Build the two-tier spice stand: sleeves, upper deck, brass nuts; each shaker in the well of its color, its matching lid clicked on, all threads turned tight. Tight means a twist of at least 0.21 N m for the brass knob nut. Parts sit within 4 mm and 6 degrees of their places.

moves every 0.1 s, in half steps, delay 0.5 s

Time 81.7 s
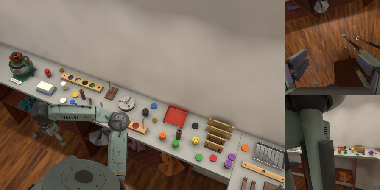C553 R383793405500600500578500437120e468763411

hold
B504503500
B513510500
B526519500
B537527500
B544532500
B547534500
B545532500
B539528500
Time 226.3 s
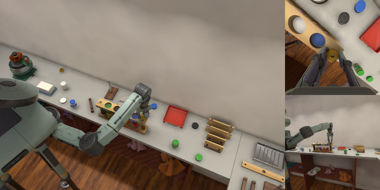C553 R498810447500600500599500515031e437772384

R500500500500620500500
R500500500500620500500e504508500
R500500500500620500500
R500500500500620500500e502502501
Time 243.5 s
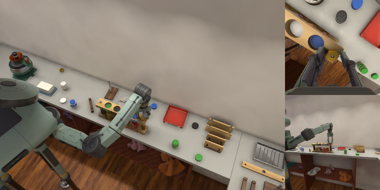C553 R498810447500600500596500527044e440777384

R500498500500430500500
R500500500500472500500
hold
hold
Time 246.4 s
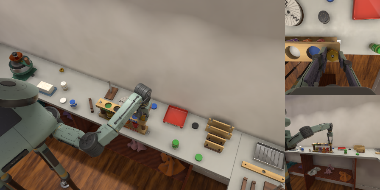C553 R498811447500600500586500449031e437772384

R497500501500612500500
R497500501500608500500e502500501
R497500501499604502500
R497500501499582502500
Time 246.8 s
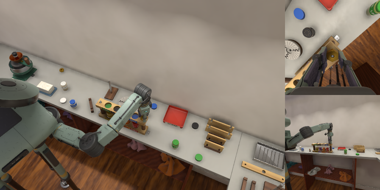C553 R498811447500600500514500401031e437772384

R497500501500554500500
R497500501500540500500
R499500502500538500500e504508500
R499500502500538500500
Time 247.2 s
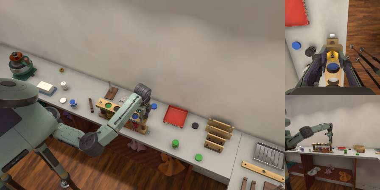C553 R498811447500600500439500421031e437772384

R499500502500538500500e506512501
R499500502500536500500
R499500502500536500500
R500500500500498500500
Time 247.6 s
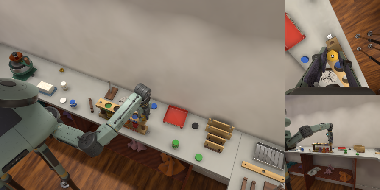C553 R498811447500600500415500447031e437772384

hold
hold
hold
hold
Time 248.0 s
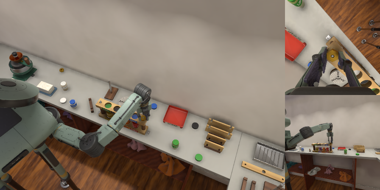C553 R498811447500600500404500471031e437773384

R500500500500498500513
hold
hold
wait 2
R498486504500496500500
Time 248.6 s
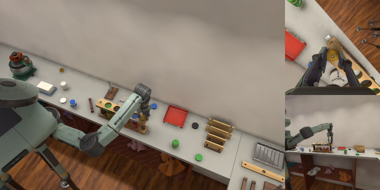C553 R498811447500600500406500465031e438774384

R494466511500490500500
R481458533500484500500
R465466559500478500500
R449480577497472501500
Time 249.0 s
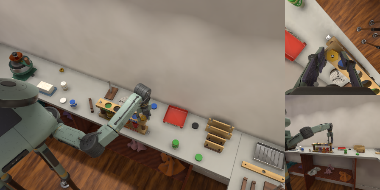C553 R498811447500600500406500465044e438774384

R438492585498468499500
R429502581500466500500
R423508575500464500500e512498524
R422510572500464500500e511496526
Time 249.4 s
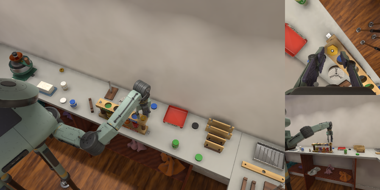C553 R496805450500600500409500459044e438772386

R421512570500464500500e512498529
R425512563500464500500e514502530
R427512559500462500500e516502535
R429512560500462500500e517504538
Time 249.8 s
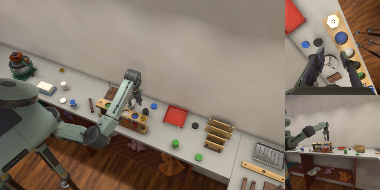C553 R482803468501600499423500437044e442770393

R430512556500464500500e516504542
R430512556500462500500e516502544
R431512555500462500500e515502546
R432512553500464500500e513502549
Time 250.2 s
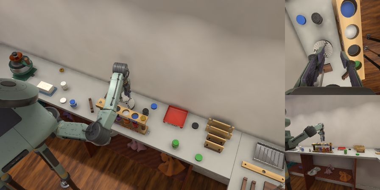C553 R465805483502600499443500418044e445770400

R432512553500464500507e513502554
R435512552500462500500e512502556
R433512551500462500500e509502556
R433512551500462500500e507504560
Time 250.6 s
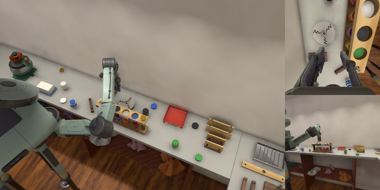C553 R452808493503600499464500407044e447770407

R433512551500462500500e505504564
R433514551502462501500e503504564
R436514550502464501500
R433512551501464498500
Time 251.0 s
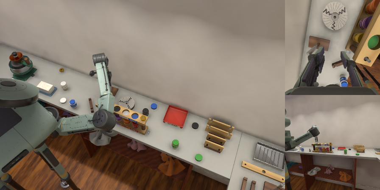C553 R438810505504600499491500400048e450770418

R433512551501464498500
R434512549502462501500
R434514549502462501500e488504568
R432514553503462499500e481500571
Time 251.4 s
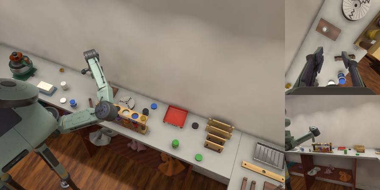C553 R424813515505600500519500402051e451771432

R433514551501464498500
R430514554500462500500
R430516554502464501500
R427516555503462499500e467508573
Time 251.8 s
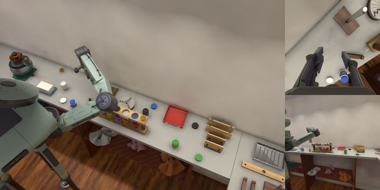C553 R409816526505600502544500410051e449772447

R427516555503462499500e463508571
R426516556503464499500e459510571
R423520557502464501500e453514573
R419522562502462501500e448518574
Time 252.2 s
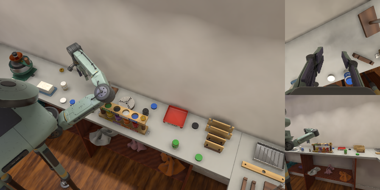C553 R395819537505600503567499426051e445773463

R419524562502462501500e443518572
R418526563503464499500e437518569
R415528564503464499500e435522565
R413532563502466501500e429526564
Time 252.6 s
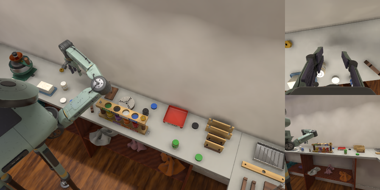C553 R377823550504600506587499450051e434776483

R419538562504470502500e430528556
R432542553504474502500e440528546
R451544538503480499500
R474532520503488499500
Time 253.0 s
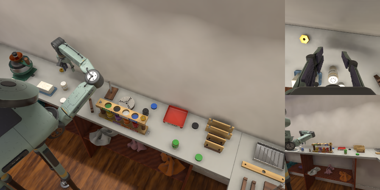C553 R362827562502600507596500472051e424779495

hold
hold
hold
hold
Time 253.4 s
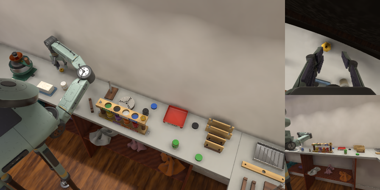C553 R345835574500600508600500495051e409785507

hold
hold
hold
hold
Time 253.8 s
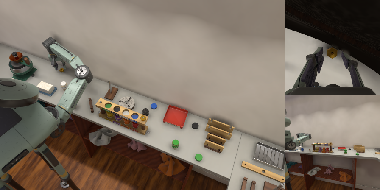C553 R342839577501600509600499500051e406787510

R499512497
R500522496499498502500
R500526496
R501522498500500500487
R498514499
R497508501
hold
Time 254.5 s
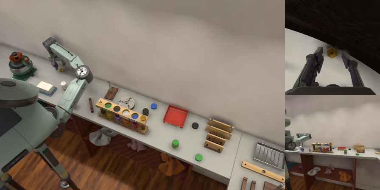C553 R342840577500600509600500500051e407787509

hold
R500500500500500500488
hold
hold
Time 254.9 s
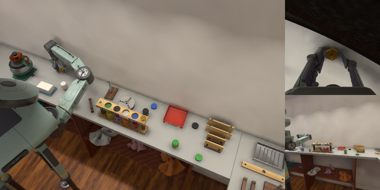C553 R342844576500600509600500500045e408790510

hold
hold
R502500501500500500493
R502500501500500500504
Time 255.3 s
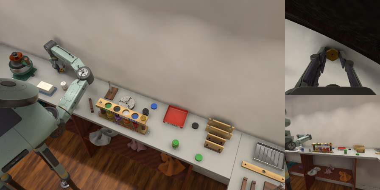C553 R341845576500600509600500500034e408790510

R500500500
hold
hold
hold
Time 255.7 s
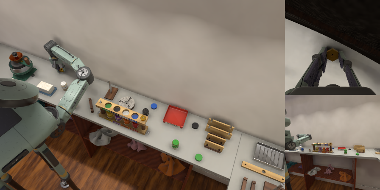C553 R341845576500600509600500500031e408790510

hold
R512474490500490500500
R525448477500480500500e527472478
R545436460500472500500e548466464
R557440451500468500500e559474456
R561448446497466501500e564482450
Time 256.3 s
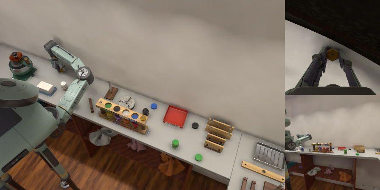C553 R342845576500600509600500500031e408790510

R562454444497464501500
R560460445498462499500
R555466450498462499500
R557468451498462499500e547498452
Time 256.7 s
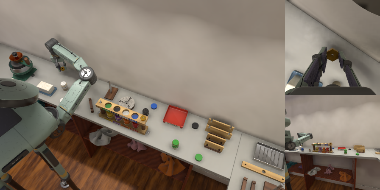C553 R348835570499600509599500516031e413786505

R557470451498464499500e546500450
R554472451500464500500e544504450
R552474452498464499500e539510455
R551474454498462499500e534498452
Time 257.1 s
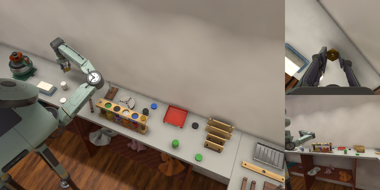C553 R362824558496600508589500545031e429783492

R549476453498462499500e532482442
R550476451498464499500e531482440
R548478451500464500500e528482438
R547480452499464502500e525484439
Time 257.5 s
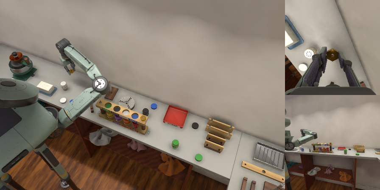C553 R372819549494600507577500564031e436784484

R547480452497464501500e524496445
R546480450498464499500e520498447
R546484450498464499500e518490439
R547484448500462500500e515482431
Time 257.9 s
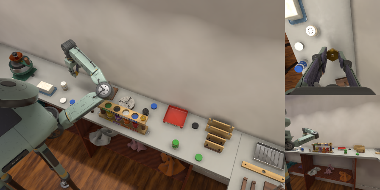C553 R384813537493600505554499584031e445781469

R547484448500462500500e513484430
R547486443500462500500e513496435
R545486442498464499500e511498436
R547488443498464499500e507496434
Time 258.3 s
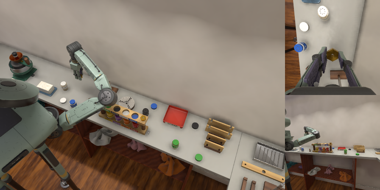C553 R393810528492600503532500595031e449780460

R547488439498464499500e503492429
R548490437500464500500e497486418
R549490435500464500500e492484415
R552490430498464499500e489486413
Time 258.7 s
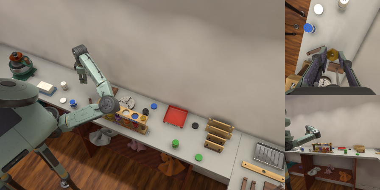C553 R403807516491600501506500600031e452778445

R556492426498462499500e485492411
R558494422500464500500e480496409
R558496422500466500500e475496408
R551502432498472499500e475498422
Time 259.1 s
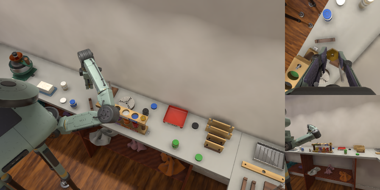C553 R414804502491600498476499597031e452776425

R537510449498478499500e477496443
R521508473e485496468
Re494496490
hold
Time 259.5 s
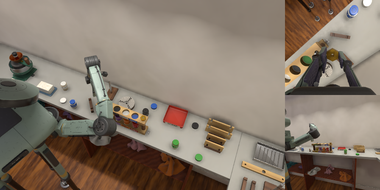C553 R425803487492600497454499589031e450775410

R499500502
hold
hold
R500508500
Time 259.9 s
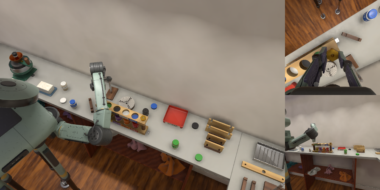C553 R432804478493600495443500582031e445775397

R498516499
R498520499
R498518499
R500516500e500504496
R500512500e499502497
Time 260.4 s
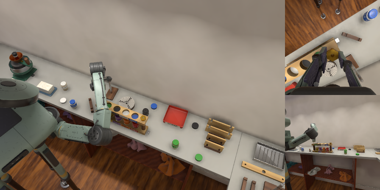C553 R432804478493600495443500582031e445775397

R500508500
hold
hold
R500502500500544500500e482478482
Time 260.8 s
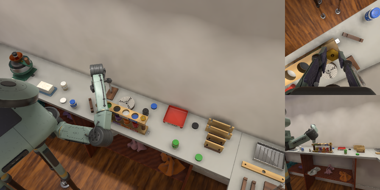C553 R432808478493600495443500582031e446777396

R500502500500588500500e463454467
R500504500500610500500e466464466
R500504500500612500500e478484473
R500504500500610500500e487498477
R500504500500612500500e492506480
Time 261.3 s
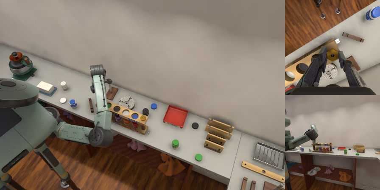C553 R432809478493600495443500582031e446777396

R500504500500612500500e495508484
R500504500500610500500e490500484
R500504500500610500500e489496487
R500504500500610500500e493498492
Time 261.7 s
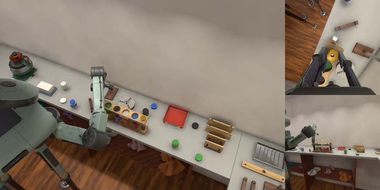C553 R432809478491600501510500599031e440771390

R500504500500610500500e499504497
R500504500500612500500e500500500
R500504500500610500500e503500506
R500504500500610500500e508502511
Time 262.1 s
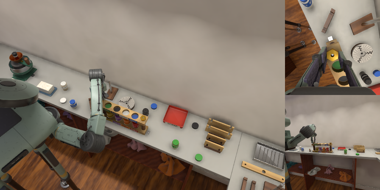C553 R432809477495600507579500561031e438771386

R500504500500610500500e512506515
R500504500500612500500e515506523
R500504500500612500500e510496521
R502504501500612500500e508494520
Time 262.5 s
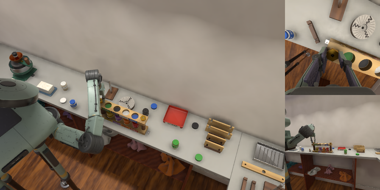C553 R431809477501600509599500484031e437770385

R502502501500610500500e507492522
R502502501500612500500e510496523
R500502500500610500500e513502523
R500502500500612500500e508496520
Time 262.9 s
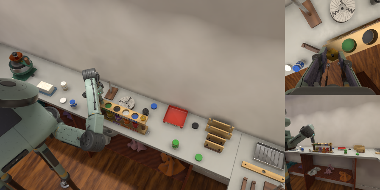C553 R431809478507600505558500418031e439771388

R502502501500610500500e503494515
R500504500500602500513e503498511
R500504500500566500500e505504507
hold
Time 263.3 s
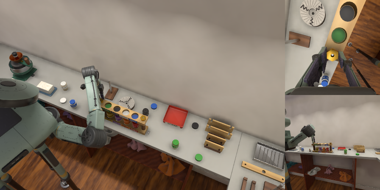C553 R431809478508600498471500404031e441769393

R500498500500504500500
R500498500500492500500
R500500500502454501500e498504495
R500502500503414504500e510526494
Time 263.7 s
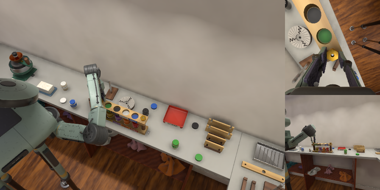C553 R431809478505600493417500444032e441768395

R501500498503394504500e514536494
R501500498503392504500e511532492
R501500498502390505500e505520491
R500500500500390504500e500510491
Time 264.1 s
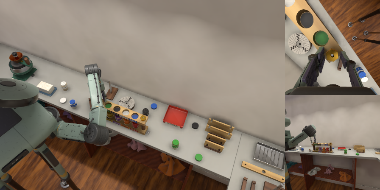C553 R431810478504600492412500453044e442769395

R500500500500390504500e499506493
R500502500500390504500e495498493
R502500501497388505500e499500497
R502500501496390503500e503502504
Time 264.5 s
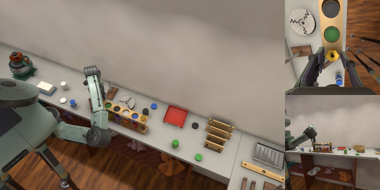C553 R431810478505600499472500404044e444775393

R500500500499390502500e501500503
R500500500499390502500e500498500
R500500500500388500500e502502501
R500500500500390500500e503504504
